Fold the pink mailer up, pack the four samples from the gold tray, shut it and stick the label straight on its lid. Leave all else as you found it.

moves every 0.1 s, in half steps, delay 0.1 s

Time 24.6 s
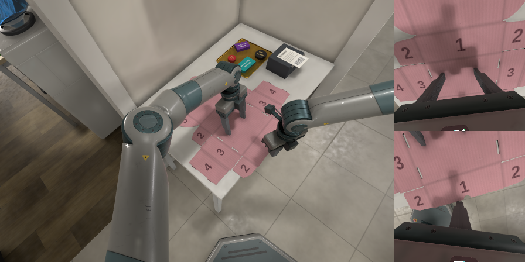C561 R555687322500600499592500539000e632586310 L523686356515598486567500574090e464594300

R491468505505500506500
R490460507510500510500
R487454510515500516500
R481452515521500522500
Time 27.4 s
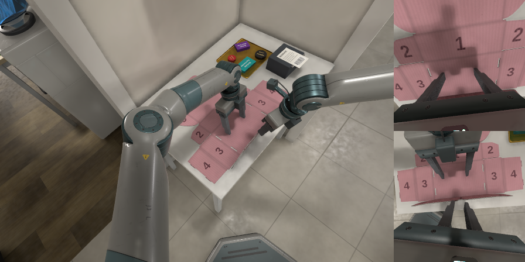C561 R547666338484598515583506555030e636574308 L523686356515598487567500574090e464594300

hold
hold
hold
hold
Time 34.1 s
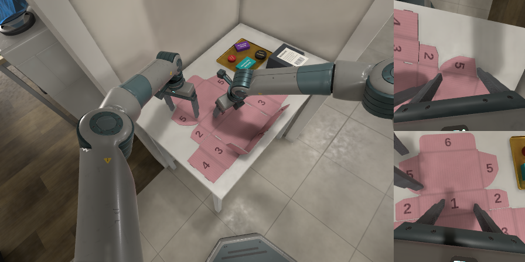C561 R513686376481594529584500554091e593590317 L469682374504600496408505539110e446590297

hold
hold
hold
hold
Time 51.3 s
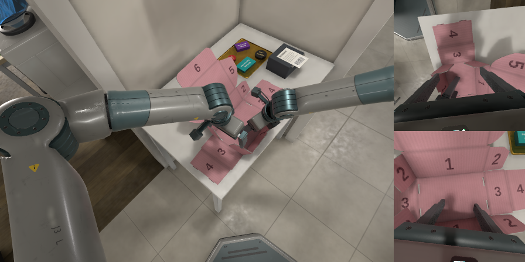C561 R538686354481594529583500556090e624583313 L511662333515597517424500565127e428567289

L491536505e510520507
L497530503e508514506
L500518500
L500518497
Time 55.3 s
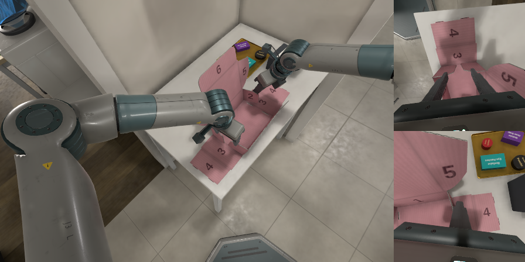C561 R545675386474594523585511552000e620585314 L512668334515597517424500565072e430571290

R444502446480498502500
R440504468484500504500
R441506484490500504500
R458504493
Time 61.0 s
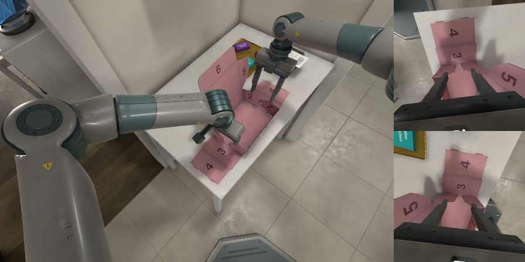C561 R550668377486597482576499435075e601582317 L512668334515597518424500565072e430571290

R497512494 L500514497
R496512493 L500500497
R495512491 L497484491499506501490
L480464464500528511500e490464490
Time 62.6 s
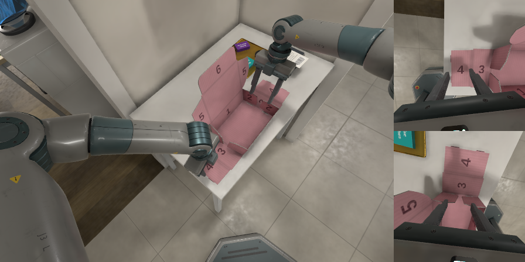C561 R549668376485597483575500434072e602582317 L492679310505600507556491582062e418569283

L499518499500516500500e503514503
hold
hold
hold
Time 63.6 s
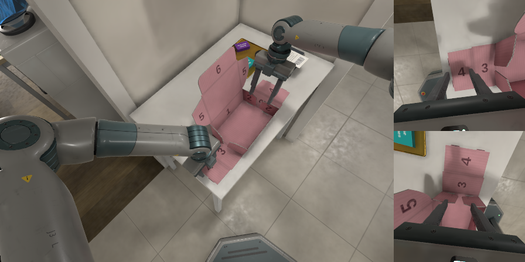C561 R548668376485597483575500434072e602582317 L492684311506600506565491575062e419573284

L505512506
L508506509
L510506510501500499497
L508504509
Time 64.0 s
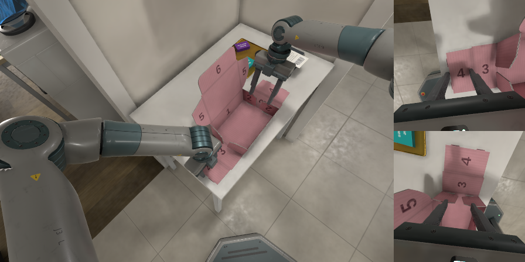C561 R548668376485597483575500434072e602582317 L493686311505600506565493575063e420575286

L507496507
L507486507
L508472509506500495500
L508460509509500492500
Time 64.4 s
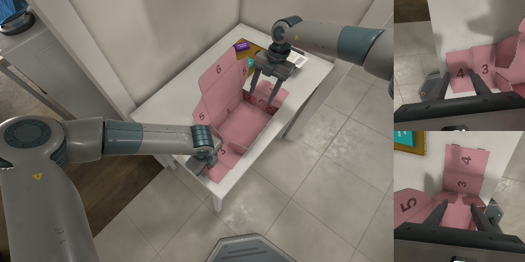C561 R548668376485597483575501434072e602582317 L493686312505600505565493575060e421575286

L512450513513500488500
L516444517517500486500e472474479
L522442523523500481500e464480473
L526444528528500477500e456490468
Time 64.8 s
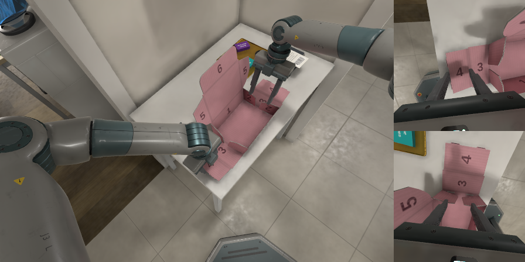C561 R548668376485597483575500434072e602582317 L494679313510599511565485575060e417571283

L529448531533500471500
R502514496 L532452534538500467500
L532460534539500466500
R502510496500500500500 L532468534539500466500
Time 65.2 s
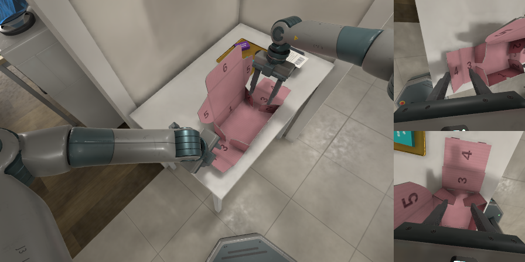C561 R548669376485597483575500434073e602582317 L498669318525592529560462570060e408571277

L532478534535500470500
L530488532526502475500
L523504522509502492500
L514524512488500508491
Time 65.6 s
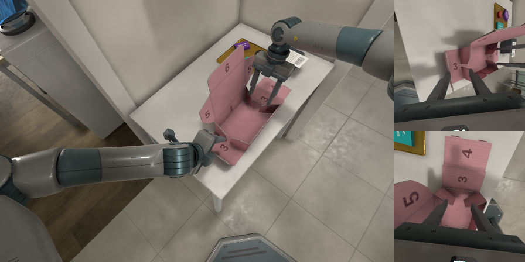C561 R548669376485597483575500434073e602582317 L503664324540579546552439560059e400582270

L506546503468500527500
L497560494453500541482
L490562487448500547500e623428582
L484560480446498545481
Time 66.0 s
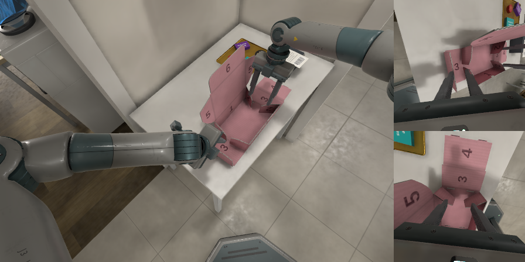C561 R548669375485597483575500434073e602583317 L504667325530589535559454567035e410573278

L477558470458498537500
L470550462469500526486
L476546468
L486544483
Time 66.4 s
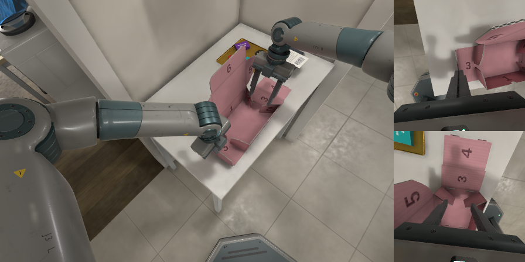C561 R548669375485597483575500434073e601583317 L501670321508599510565487575001e425564287

hold
R503508500
L507534504500500500500
L508534506
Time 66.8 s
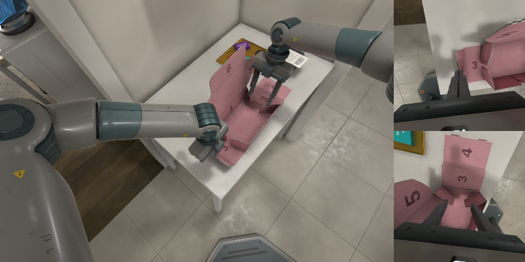C561 R548669375485597483575500434073e601583317 L498671318505600506565492575001e425564287

hold
L511528509
L523500525500500500500
L537468545499500501500
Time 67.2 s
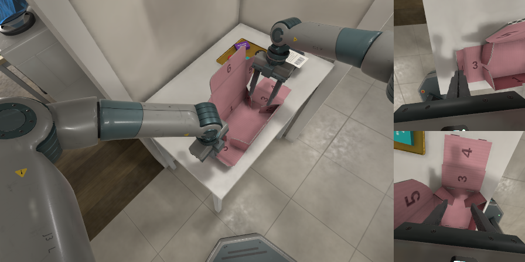C561 R548669375485597483575500434073e601583317 L498671318505600506565493575001e426564287

L549440558494500505500
L553418560490500510500e580464526
L562418563485500514500e606472534
L564438568481500515500e625490539
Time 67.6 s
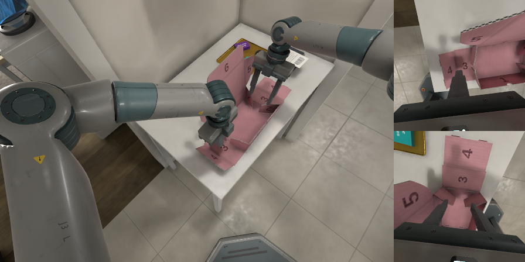C561 R548669376485597483575500434072e602582317 L505663327501600502566498575000e435560291

L555464555486500511500e602510533
L533486532491500508500
L497502494496500504500
L471514467498500504500
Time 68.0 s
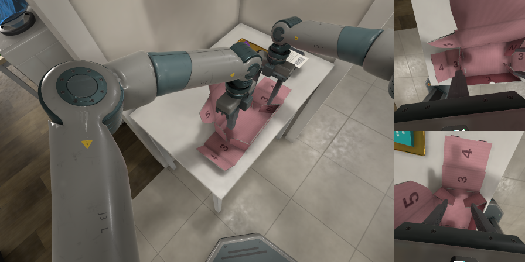C561 R548669376485597483575500434073e602582317 L515654337494599492565510575000e453559296

L456528453496500504500
L458536452494500505514
L470532465
L482516475501500499516
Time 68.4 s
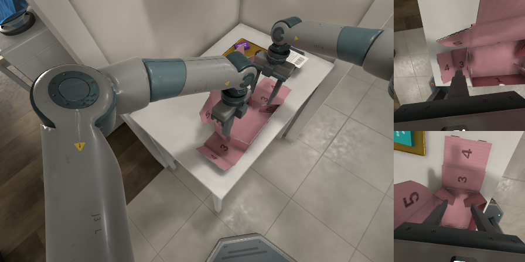C561 R548669376485597483575500434073e602582317 L509658331491599489565514575002e449560295

L486478483513500488500
L482448481525500480493
L471454469531500474500
L462482456531500474496e386478440
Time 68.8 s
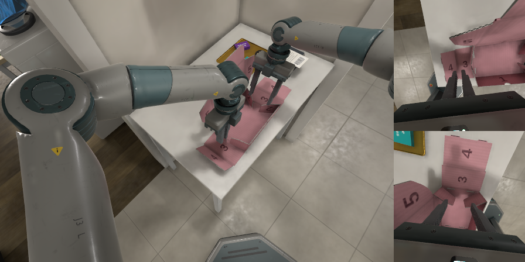C561 R548669376485597483575500434072e602582317 L506657327496600496565506576011e439557291

L458506449528500474500
L461516449528500474495
L466528455529500473500
L474542467532500470500
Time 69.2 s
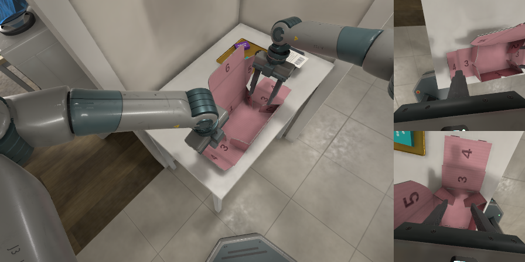C561 R548669376485597483575500434073e602582317 L499655319512598515564481574000e419554280

L486560480534500468500
L500572494535500470500
L518586516533500471500
L533586535531500474500
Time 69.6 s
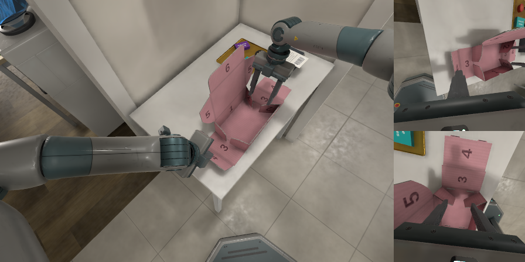C561 R548669376485597483575500434073e602582317 L495665315530589534558454568000e401570270

L542556548523500481500e504604504
L545516551514500489510e523546522
L547478552512500492509e529510528
L542464545512500492526
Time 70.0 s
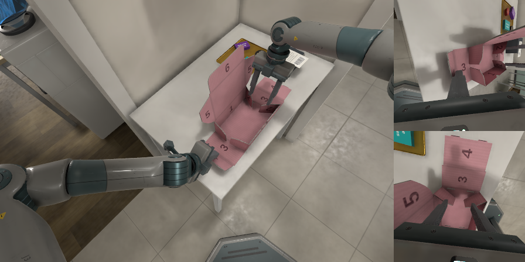C561 R548669376485597483575500434073e602582317 L502676322541578547551438559002e399590269

R503510497 L537470542514500489500
R501512499499498499488 L533482538516500488524
R501514499 L531492536512500489500
R501516499500500497478 L534498536507500493505
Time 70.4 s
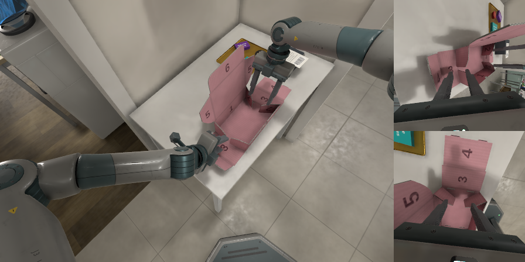C561 R548669376485597483575500434072e602583317 L508671330545572553547431554039e402593272

L536496538499500501500
L537498539490500510504e561454556
L536496538481500518500e584416572
L530496532475500523500
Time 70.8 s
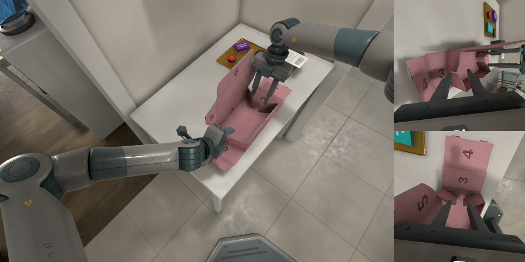C561 R548670376486597483576500434050e601583317 L514671337546571553547430554048e408592277

L519496520480500519500
R502510496
R502510496
hold
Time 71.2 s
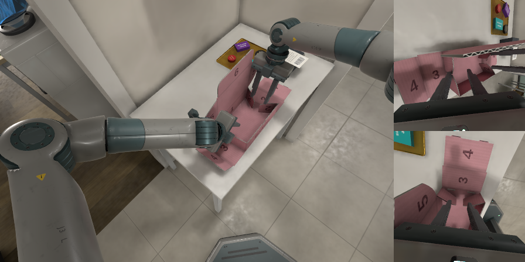C561 R548670376485597483576500434050e601583317 L518671341537582543554443562049e421578286

hold
R507510502 L492480488499500501500
R514510509 L484462477496500504504
R519510515 L469438461490500510500
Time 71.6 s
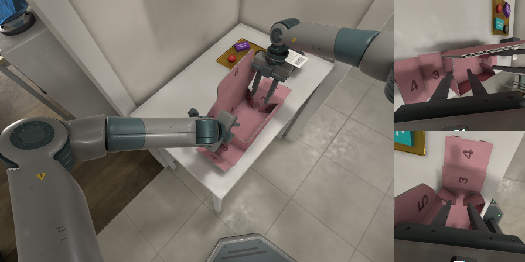C561 R548670376485597483576500434050e601583317 L518670341537582543554443562048e421577286

R521510516 L456432448483500514505e494400479
R518502513 L441446435472500523500e506392480
R514490509 L433474423462500533500
R508468503 L432506419458502537500
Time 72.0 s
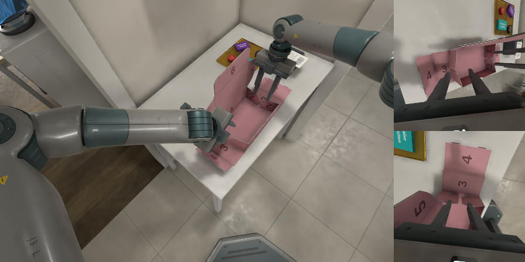C561 R550670379485597483576500434050e599585317 L510659333530588535558453567058e419562282

R500446494 L435530419458502537500
R478442471 L447542432467500529500
R461458449 L461544449475500520503
R465480454 L478532471
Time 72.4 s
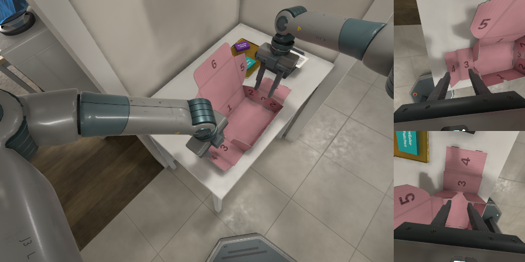C561 R550663379486598483575499434050e601579317 L499663320511599513565483574058e423554283

L490516487494500505500
R496498490499500501500
R500498497
hold
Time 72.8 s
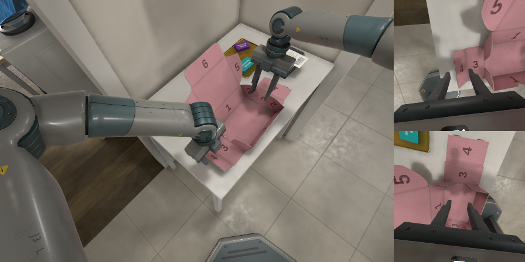C561 R546660373486598483575499434050e604576316 L496667316506600507565491575061e425556284

hold
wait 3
R502496496 L500498497
hold
hold
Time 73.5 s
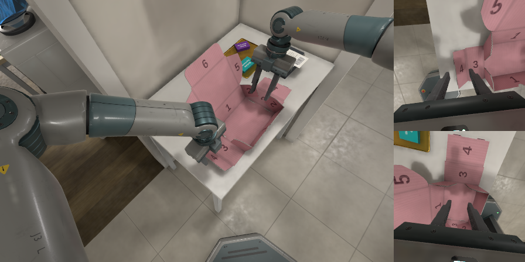C561 R546660373486597482576499434050e604576316 L496667316506600507565491575061e425556284

hold
R497520491500500500511
R493544487500500500520e486524502
R489574483
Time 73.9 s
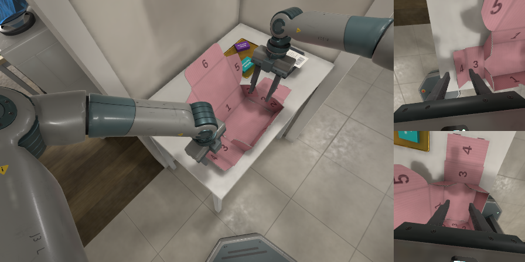C561 R545662372486597482575499434070e604576316 L496667316506600507565491575061e425556284

R488592484 L501500499
R492596486501500501500 L503510500504500496500e499506501
R496586490 L506522503507500493500e494520503
R499564493 L506530503510500490500e483532499
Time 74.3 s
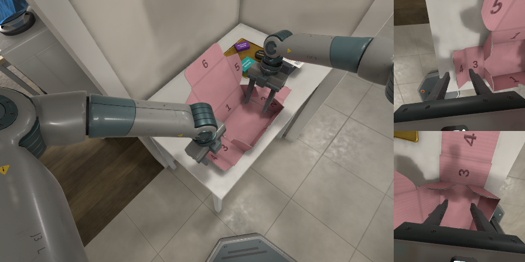C561 R544678370486597482576499435070e602584317 L496668316507599508565489575061e425556284

R499546496 L507530502510500490500e477546499
R499532499 L506526500510500490500e475548496
R500522497 L507518504510500493500e475548496
R500516497 L515510513514500489500e475542494
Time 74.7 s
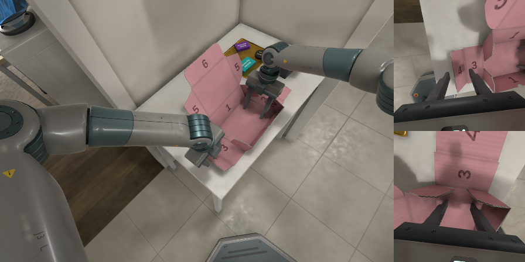C561 R543686370485597483575500434070e601590317 L497673317513598514564481574061e421562284

L523502525519500485500e476534492
L527488532517500484500e485518492
L530478535513500488490e500504500
L534480539509500492500
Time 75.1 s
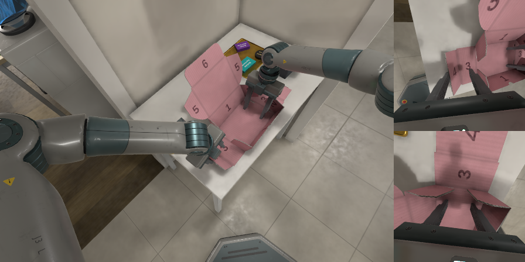C561 R543686370485597483575500434070e600591317 L501673321521595524562469572059e417568283

L536492541503500497488
L522512523487500512500
L503520503471500527478
L484516480467500529500
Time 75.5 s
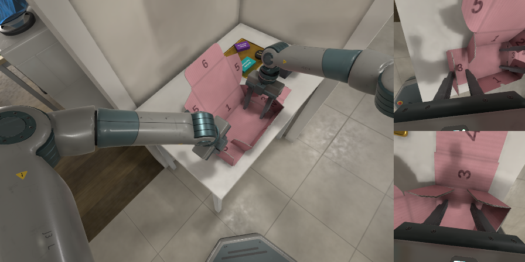C561 R543686370485597483575500434070e600591317 L506672327521595524562469572038e422568285

L476508468474500522484
L477502472484500512500
L490502487
hold
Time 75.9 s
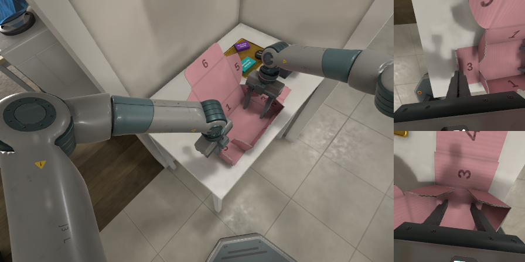C561 R543686370485597483575500434071e600591317 L502674322506600507565491575002e430565289

hold
R500516494
hold
hold
